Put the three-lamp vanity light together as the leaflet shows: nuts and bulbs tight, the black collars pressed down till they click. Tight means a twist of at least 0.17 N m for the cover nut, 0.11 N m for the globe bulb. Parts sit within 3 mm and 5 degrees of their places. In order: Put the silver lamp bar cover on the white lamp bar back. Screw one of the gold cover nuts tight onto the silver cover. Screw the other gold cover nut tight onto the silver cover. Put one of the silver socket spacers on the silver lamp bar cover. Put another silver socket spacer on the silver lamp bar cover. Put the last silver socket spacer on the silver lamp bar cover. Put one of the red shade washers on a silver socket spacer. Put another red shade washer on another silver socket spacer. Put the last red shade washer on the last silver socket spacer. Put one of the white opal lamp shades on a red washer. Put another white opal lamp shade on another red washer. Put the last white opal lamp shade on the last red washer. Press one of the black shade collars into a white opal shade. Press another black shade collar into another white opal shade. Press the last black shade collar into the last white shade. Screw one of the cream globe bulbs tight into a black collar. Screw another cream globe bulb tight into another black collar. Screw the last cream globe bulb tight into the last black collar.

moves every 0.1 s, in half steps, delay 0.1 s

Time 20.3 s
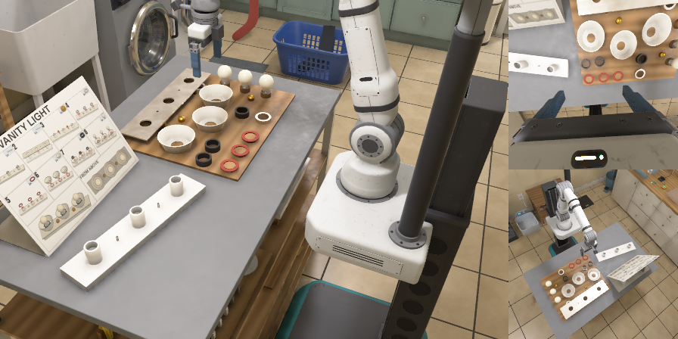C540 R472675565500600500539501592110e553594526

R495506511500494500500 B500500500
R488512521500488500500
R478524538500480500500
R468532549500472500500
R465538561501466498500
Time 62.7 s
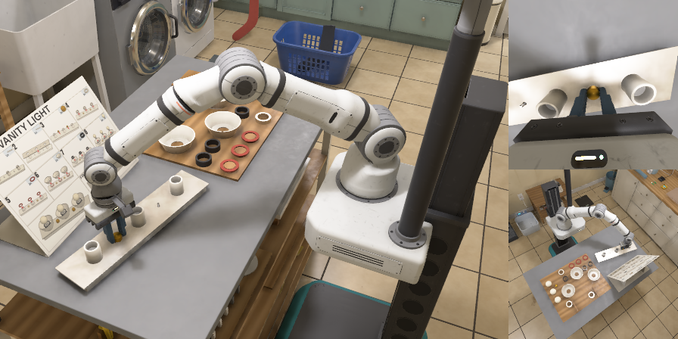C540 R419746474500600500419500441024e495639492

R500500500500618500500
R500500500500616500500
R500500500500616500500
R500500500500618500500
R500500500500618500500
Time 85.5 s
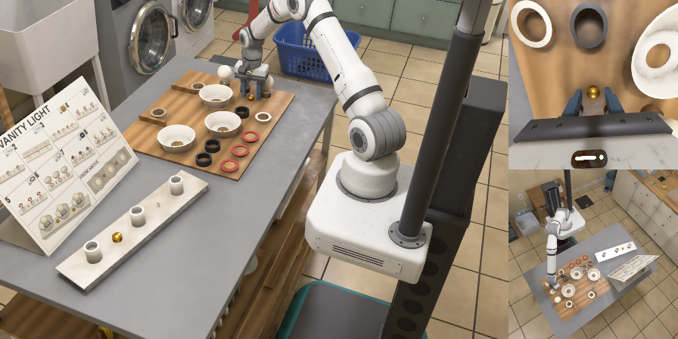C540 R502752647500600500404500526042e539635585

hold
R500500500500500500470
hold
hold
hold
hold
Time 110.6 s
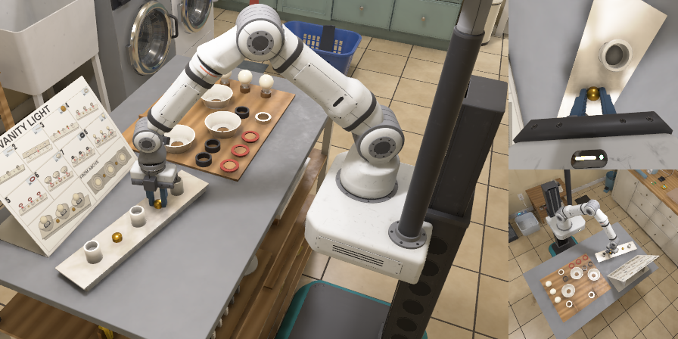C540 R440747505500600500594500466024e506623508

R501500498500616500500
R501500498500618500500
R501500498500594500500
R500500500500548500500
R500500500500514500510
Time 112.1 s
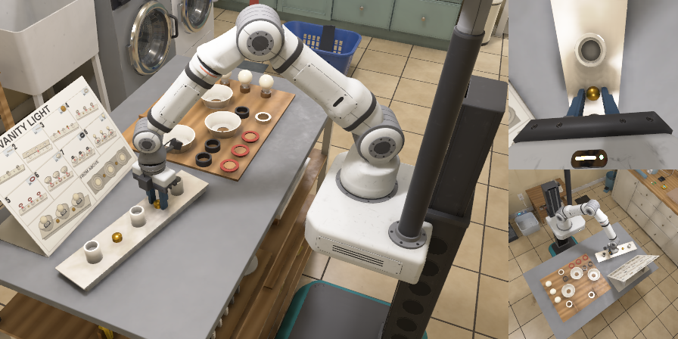C540 R440747504500600500597500474031e505623508

R500500500500382500500
R500500500500382500500
R501498498500384500500
R500500500500384500500
R500500500500382500500
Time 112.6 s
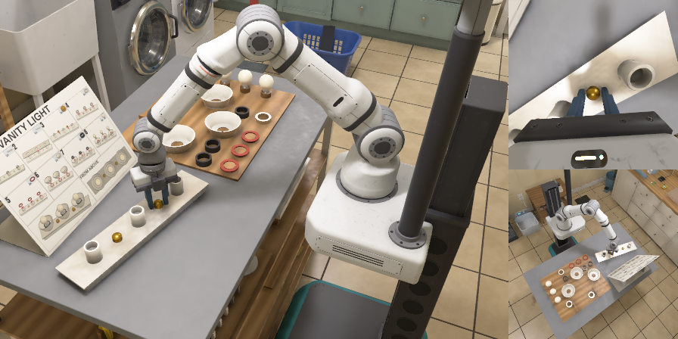C540 R440747504500600500578500562031e505623508

R502500501500382500500
R502498501500382500500
R500498500500384500500
R500500500500384500500
R500500500500382500500
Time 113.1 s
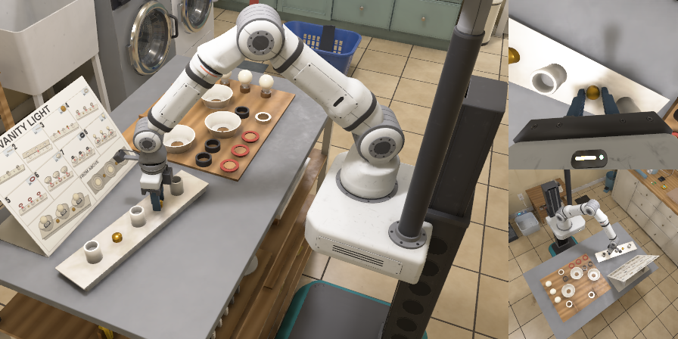C540 R440747504500600500487500599031e506622508

R500500500500382500500
R500500500500382500500
R500500500500384500500
R500500500500384500500
R500498500500382500500
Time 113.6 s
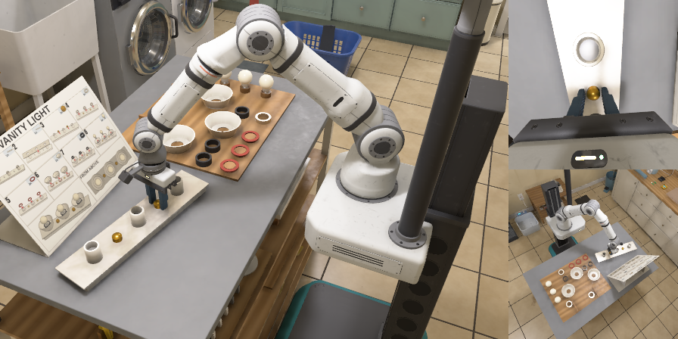C540 R440747504500600499404500530031e506623508

R500500500500382500500
R500500500500382500500
R502500501500384500500
R500498500500384500500
R500498500500382500500
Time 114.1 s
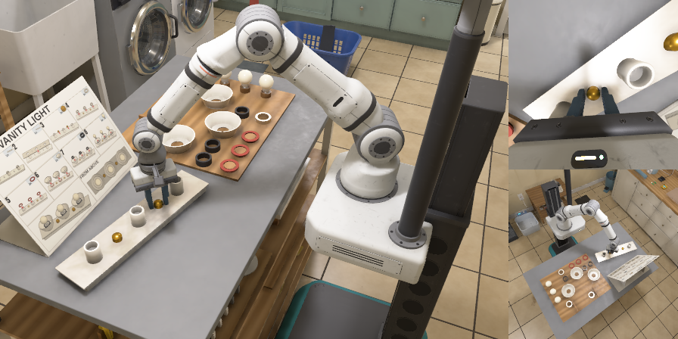C540 R441747504500600500419500441031e505623508

R500500500500382500500
R503500499500408500500
R501500498500452500500
hold
hold
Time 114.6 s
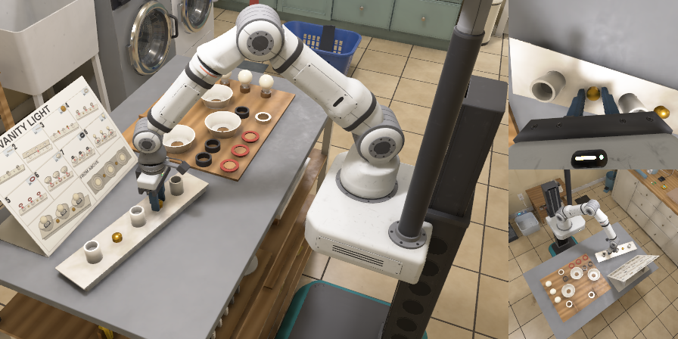C540 R440747504500600500480500402031e505623508

hold
R502500501500500500481
hold
hold
R500498500
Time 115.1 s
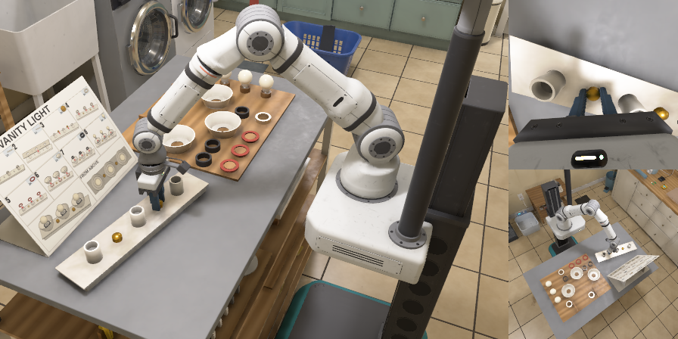C540 R441747504500600500480500402024e505623508

hold
hold
R500498500500524500500
R500498500500568500500
R500498500500604500500
R500498500500616500500
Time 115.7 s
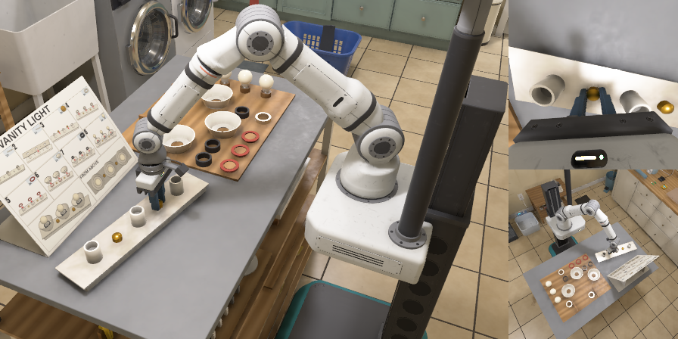C540 R441747504500600500451500413023e505623508

R499498502500616500500
R499498502500616500500
R501498503500618500500
R501498503500618500500
R501498503502618501500
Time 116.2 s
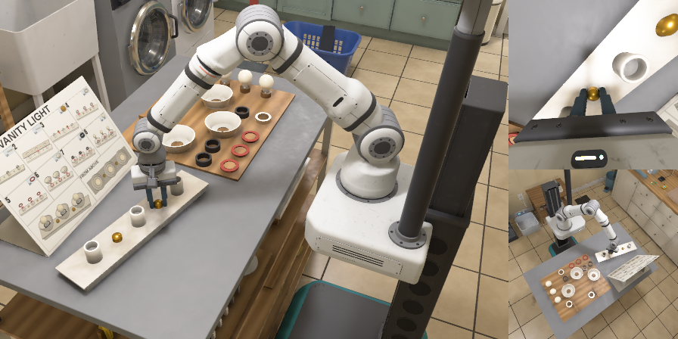C540 R440747504500600499400500497023e505623508

R501498503502618501500
R501498503500616500500
R502498501500616500500
R504498502500618500500
R504498502501618498500
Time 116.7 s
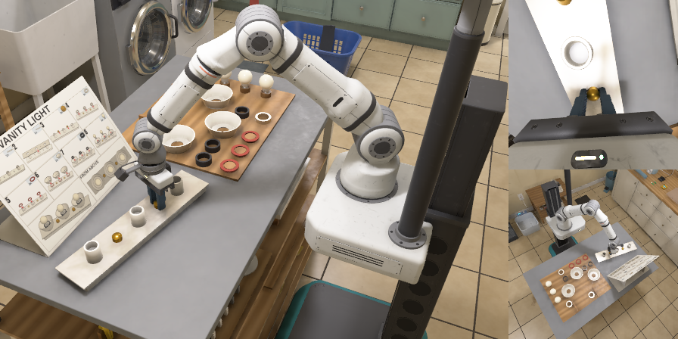C540 R440747504500600499446500584023e505623508

R504498502501618498500
R504498502500616500500
R504498500500616500500
R504500500500618500500
R503500499501618498500
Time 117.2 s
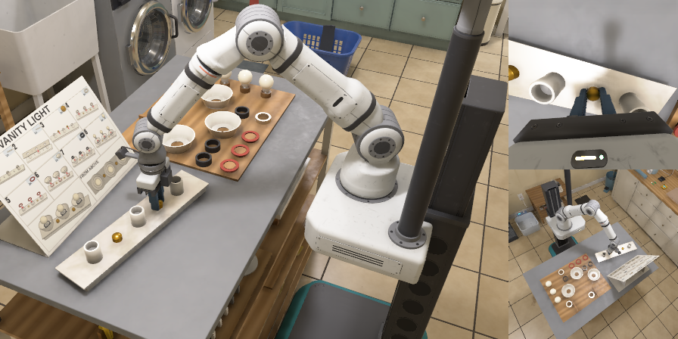C540 R440747505499600500544501590023e505623508

R503500499501616498500
R503500499500616500500
R503500499500618500500
R503500499500618500500
R501500498500618500500
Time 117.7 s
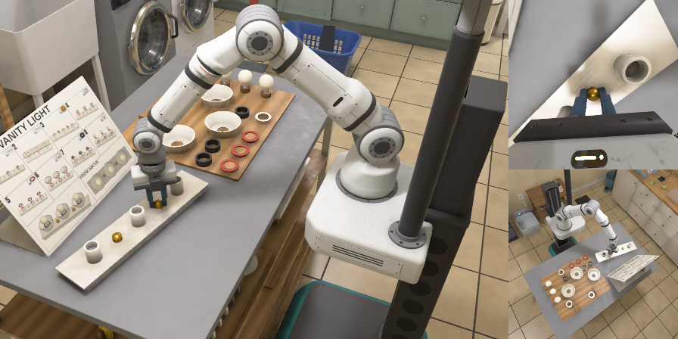C540 R440747505500600500600500507023e505623508

R501500498500616500500
R501500498500616500500
R501500498500618500500
R501500498500618500500
R501500498500592500500
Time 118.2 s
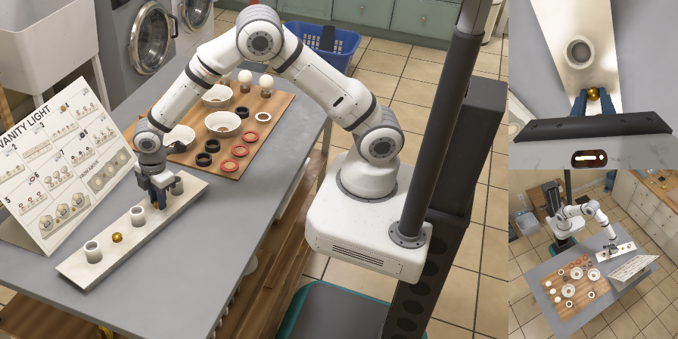C540 R441747505500600499549500413023e505623508

R500500500500548500500
R500500500500514500510
R500500500500502500508
hold
hold
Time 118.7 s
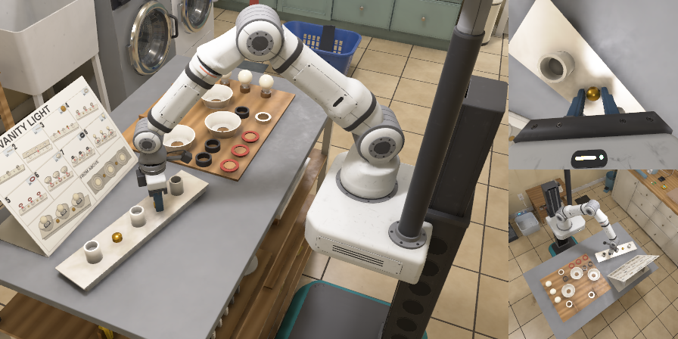C540 R441747504500600499529499404031e505623508

R500498500500476500500
R500498500500432500500
R500498500500400500500
R500500500500388500500
R500500500500386500500
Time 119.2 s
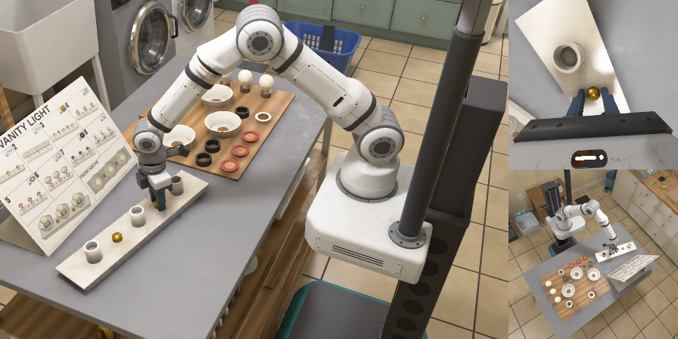C540 R440747504500600500578500437031e505623508

R500500500500386500500
R500500500500386500500
R500500500500386500500
R500500500500386500500
R500500500500386500500
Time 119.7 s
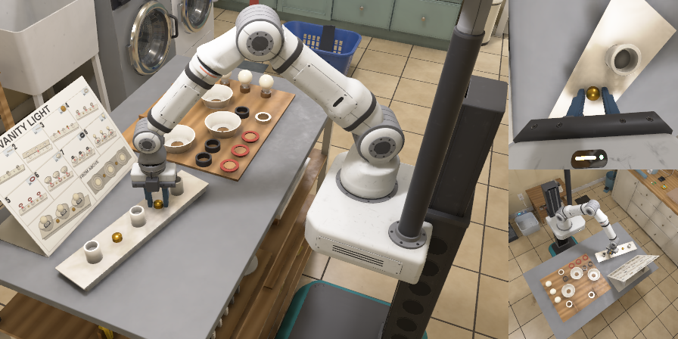C540 R440747504500600500597500522031e505623508

R500498500500386500500
R500498500500386500500
R502500501500386500500
R502500501500384500500
R500500500500384500500
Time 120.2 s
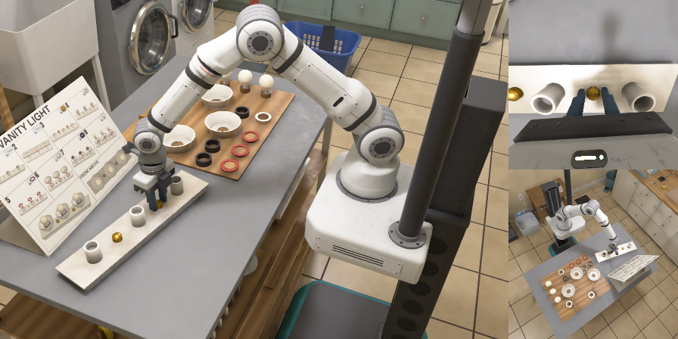C540 R441747505499600500533501594031e505623508

R500498500500386500500
R501500498501386498500
R500500500500386500500
R500500500500386500500
R500498500500386500500
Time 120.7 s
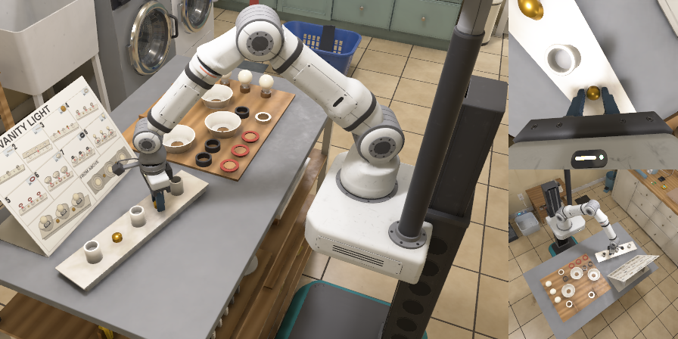C540 R440747504500600499438500578031e505623508

R500498500500386500500
R500500500500386500500
R502500501500410500500
R500500500500452500500
hold
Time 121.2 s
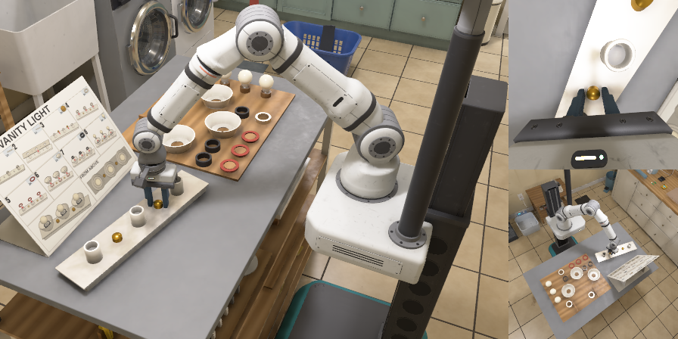C540 R441747505500600499400500500031e505623508

hold
hold
R503498499
R503498499500500500481
hold
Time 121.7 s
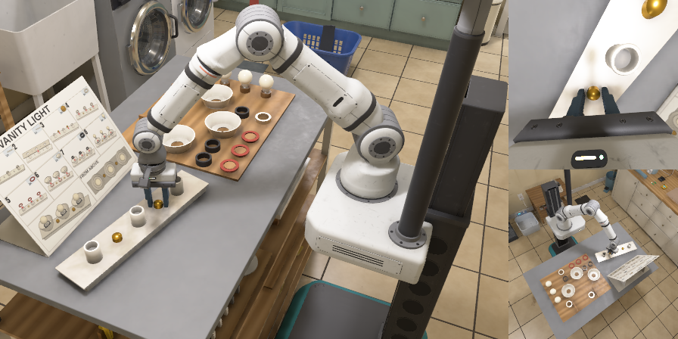C540 R441747504500600499400500498031e505623508

hold
hold
hold
hold
R502500501500508500500
R502500501500544500500
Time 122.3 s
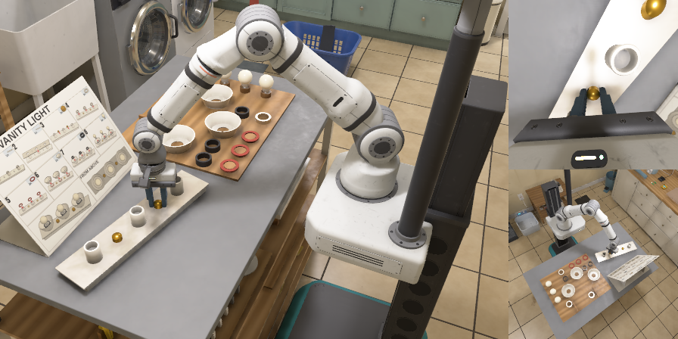C540 R440747504500600499400500500024e505623508

R502500501500584500500
R502500501500606500500
R502500501500610500500
R502500501500610500500
R502500501500610500500
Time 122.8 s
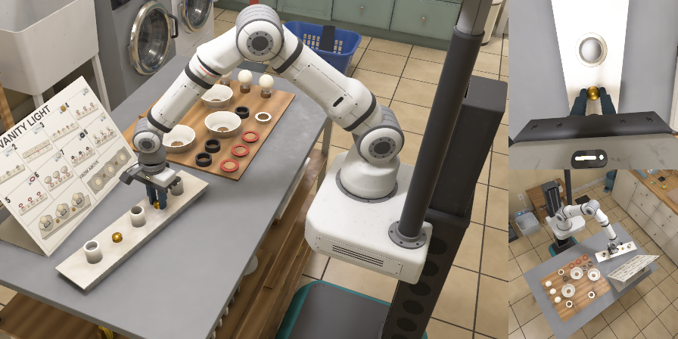C540 R440747504500600499434500575024e505623508

R502500501500610500500
R502500501500612500500
R502500501500612500500
R502500501500608500500
R502500501500590500500
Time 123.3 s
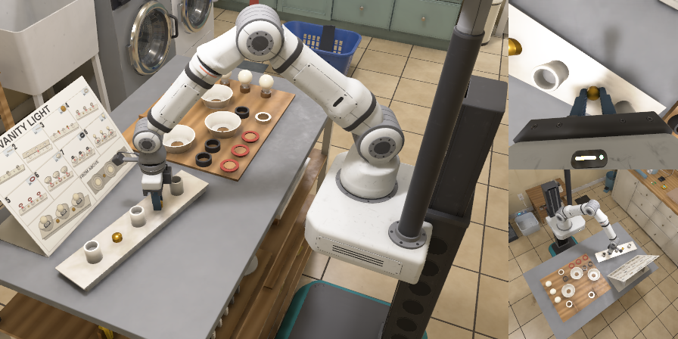C540 R440747504500600499515501599024e505623508

R503500499500572500500
R503500499500564500500
R503500499500562500500
R503500499500562500500
R502500501500558500500
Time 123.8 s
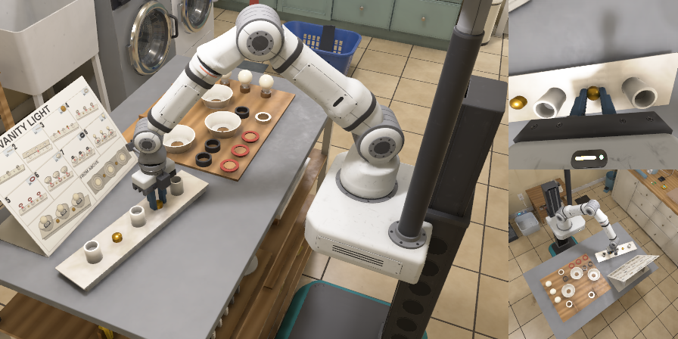C540 R440747504499600500570501572024e506623508

R499500502500538500500
R501500503
R502500501500504500500
hold
R502500501501504498500
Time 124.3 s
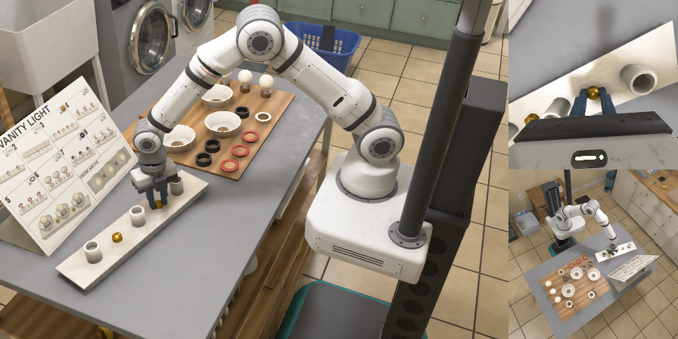C540 R440747504499600500584501554024e506623508

R502500501501522498500
R502500501500538500500
R502500501500532500500
hold
hold
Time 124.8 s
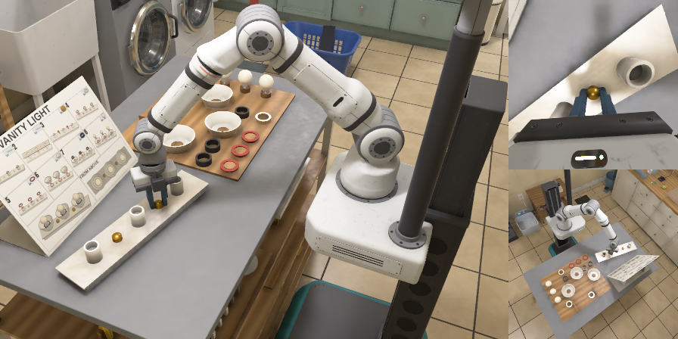C540 R440747504500600500593500537024e505623508

hold
R501500503500522500500
R501500503500538500500
R502500501500532500500
R502500501
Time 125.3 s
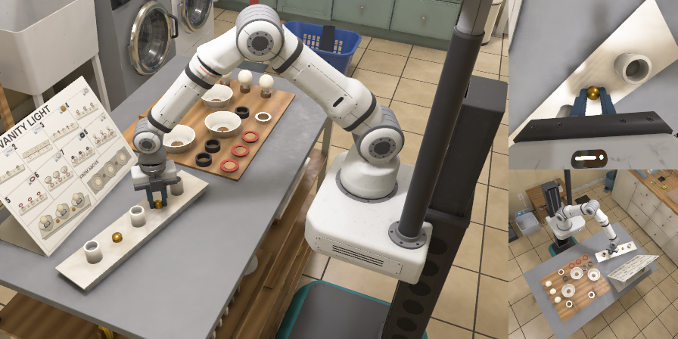C540 R440747504500600499597501522024e505623508

hold
hold
R502500501500502500511
hold
hold
hold
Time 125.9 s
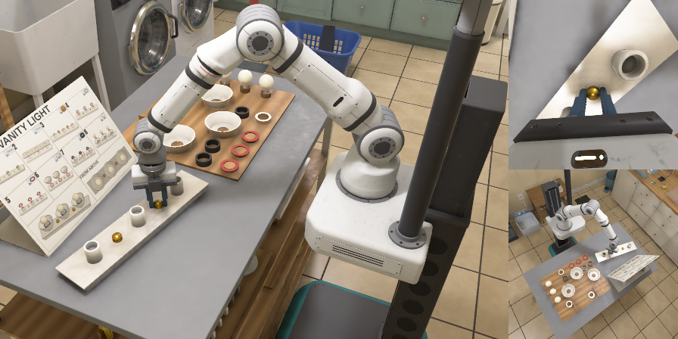C540 R441747504500600500598501519034e506623508

hold
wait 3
R500482500
R500464500500500500529
R500444500
R502436501500498500500
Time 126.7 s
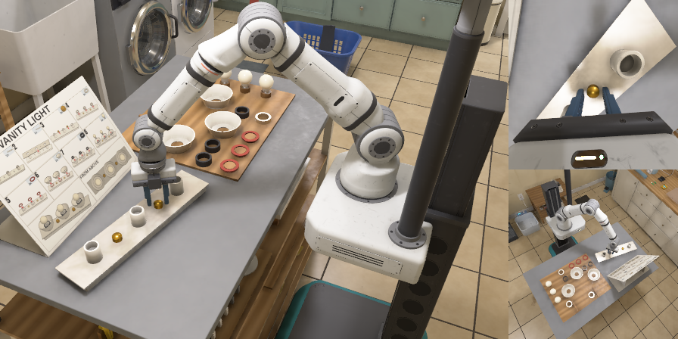C540 R441743504500600500598501519035e508619508

R502442505501494498500
R507456512501492498500
R521472532500488500500
R536482554500486500500
R550488576500482500500
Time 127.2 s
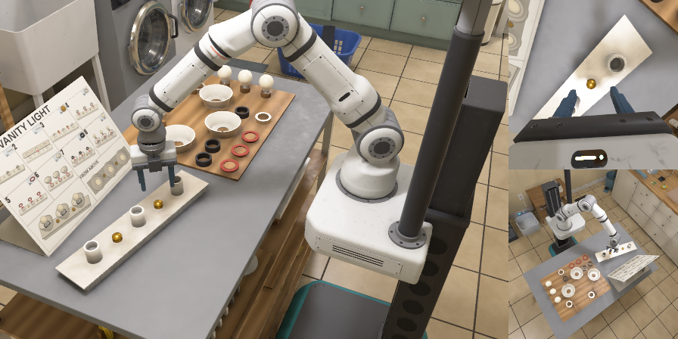C540 R443731509500600500597500526063e516613512

R558494589500480500500
R562498595500478500500
R563498596501478498500
R563500596501478498500
R563500598501480498500
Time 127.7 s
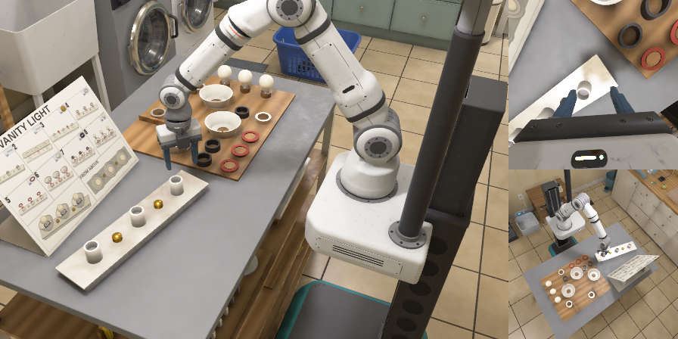C540 R458730532500600500590500543063e525607522

R563500598500480500500
R563498596500480500500
R562500595500478500500
R562500595503478499500
R563500598503478499500
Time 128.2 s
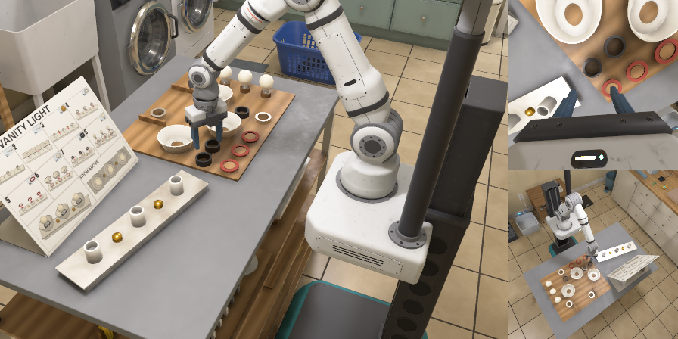C540 R474730556499600499581501559063e533604533

R563498596501480498500
R563498598500480500500
R561500597500480500500
R561500597503478499500
R562500595503478499500
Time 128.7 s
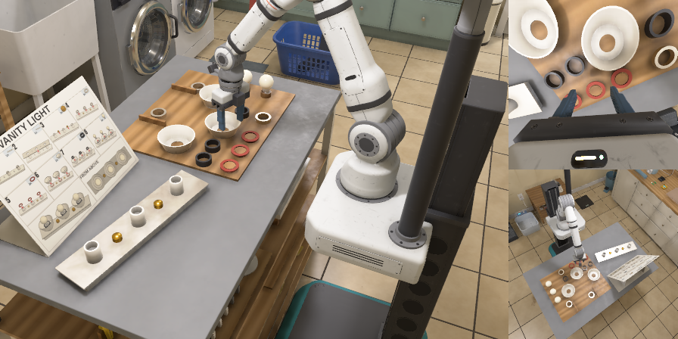C540 R490730581499600499569501573063e541603544

R563500596503480499500
R563502596500480500500
R562510595500478500500
R559522591501476498500
R549540576501476498500
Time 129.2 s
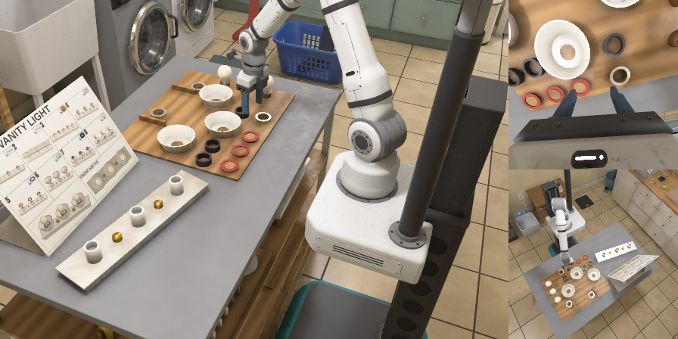C540 R508732607499600499551501586063e547606557

R536556556501476498500
R521556532502482501500
R509546513502488501500
R503524504
R500508500
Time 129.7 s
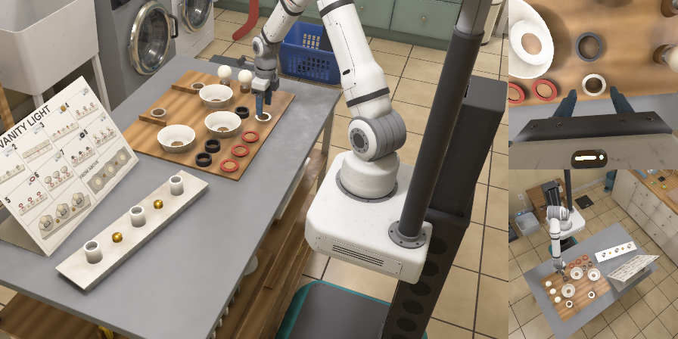C540 R513743615499600500539501592063e545613567

hold
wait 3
R500500500
hold
hold
R499512502
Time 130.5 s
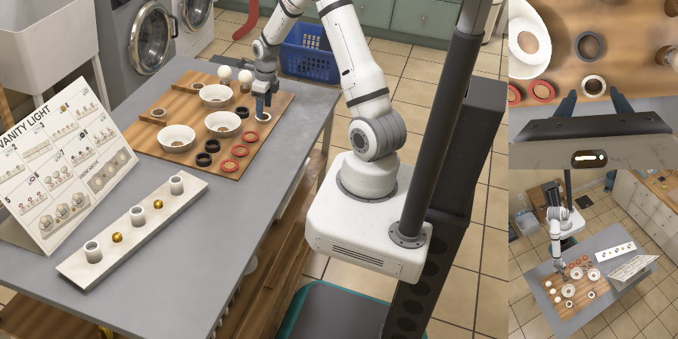C540 R513744615499600500539500592063e545613567

R499522502
R499530502
R499528502
R500526500
R500522500
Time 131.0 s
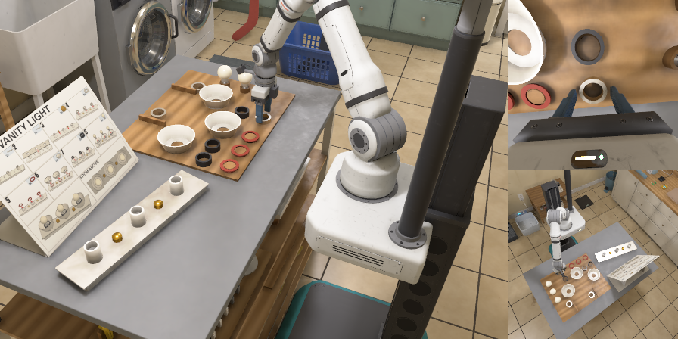C540 R512750615499600500539500592063e543617570

R500514500
hold
hold
R500498500500500500479
hold
hold
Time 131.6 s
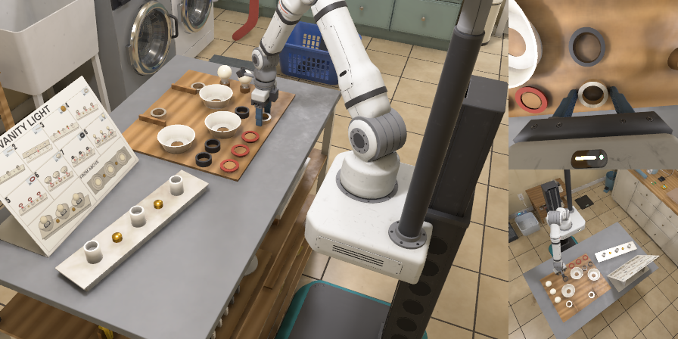C540 R512752615500600500539500592061e542618571

hold
hold
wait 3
R500482500
R500462500
R500434500
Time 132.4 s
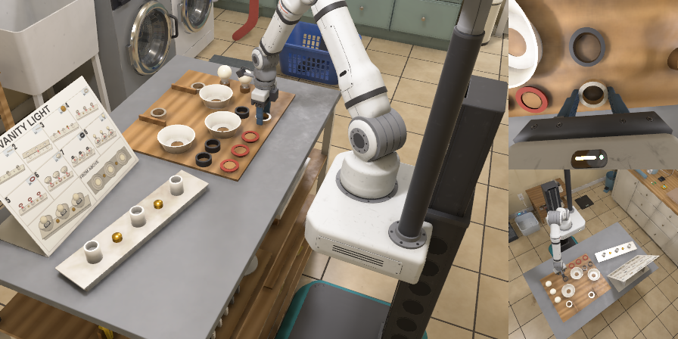C540 R512750616499600500539500592052e543616569

R499418497500502500500
R492416485
R479430468500504500500
R459450441
R443468418498504499500
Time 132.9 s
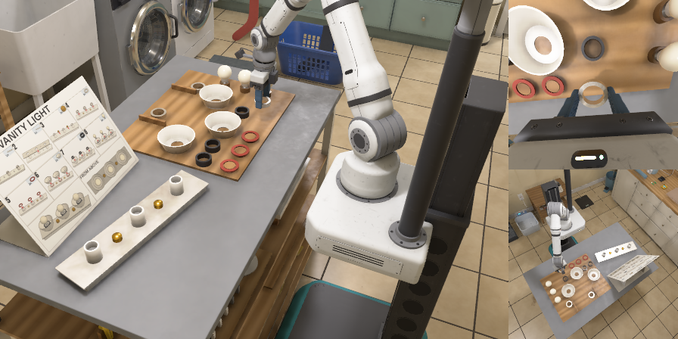C540 R508731609499600500541500591052e547606557

R435484403498504499500
R434494401500504500500
R434500401500504500500
R435500399
R432500400499504502500
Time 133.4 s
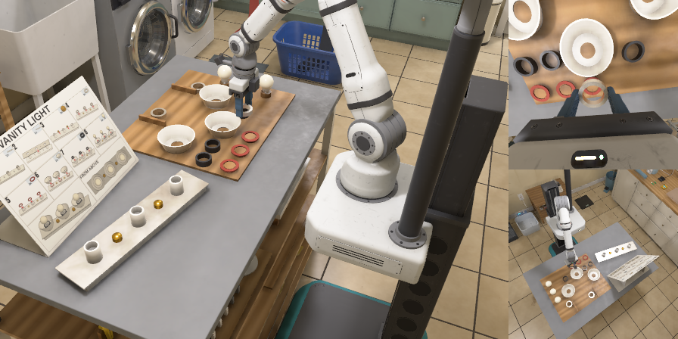C540 R493729587500600500544500590052e541603544

R432500400
R432500400499504502500
R432500400
R435500399498504499500
R435500399
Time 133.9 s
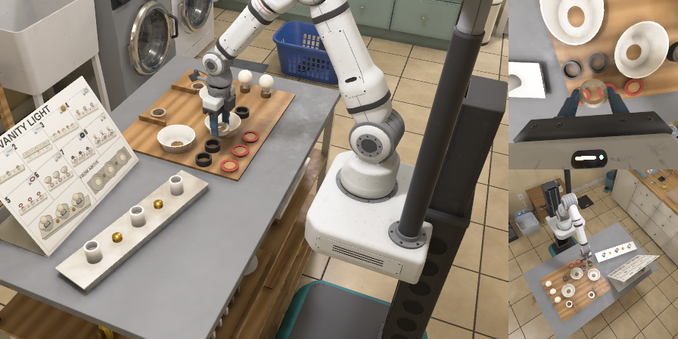C540 R476729561500600500547500588052e533603533

R432500400499504502500
R432500400499504502500
R432500400
R432500400500502500500
R432502400500504500500
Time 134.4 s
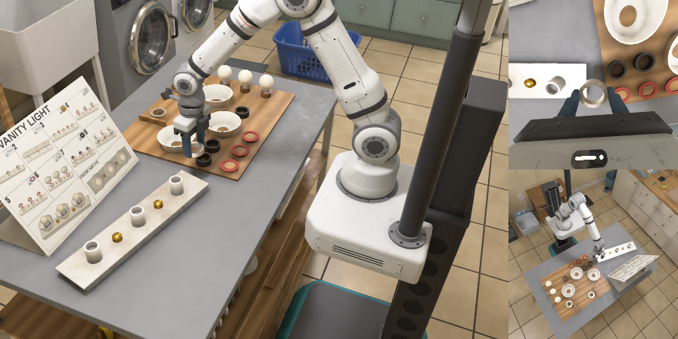C540 R459729536500600500549500587052e524607522

R434500401
R434500401497504501500
R434500401497504501500
R432500400499504502500
R432500400499504502500
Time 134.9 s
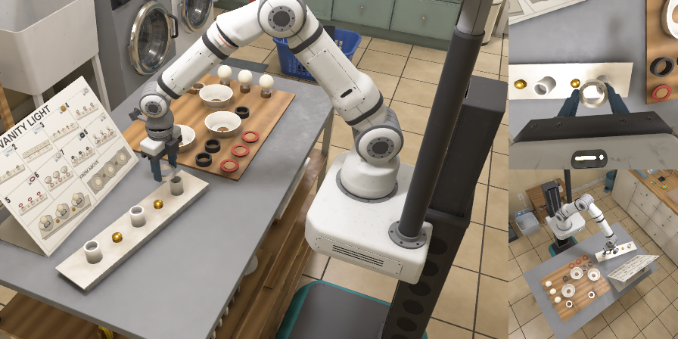C540 R442729510500600500552500585052e514614510

R434500401
R436500402500504500500
R434500401500504500500
R435500399499504502500
R434502401
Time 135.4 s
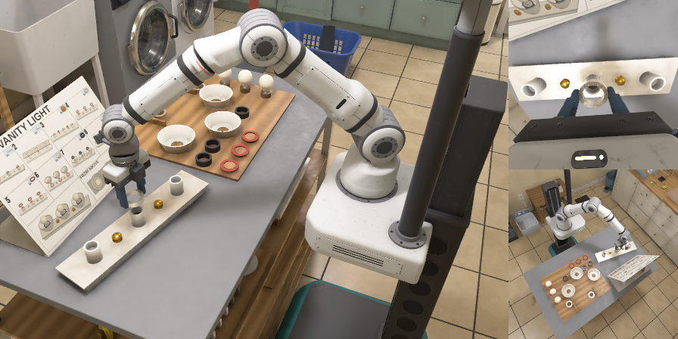C540 R425729485501600500555499583052e503627498

R436502402499504502500
R439508408
R446514417500504500500
R461522442
R477524465499502502500
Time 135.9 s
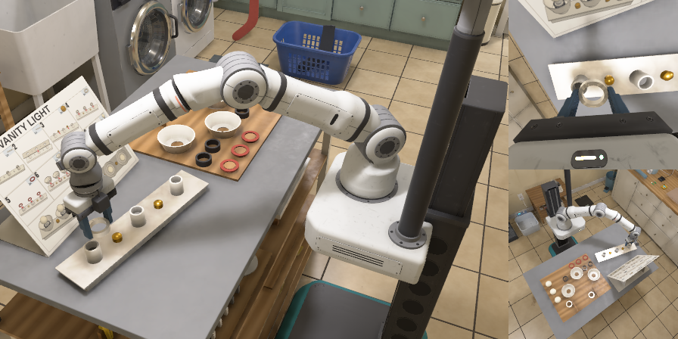C540 R410731462501600500558499582052e493646486

R490516484
hold
hold
R501500503
hold
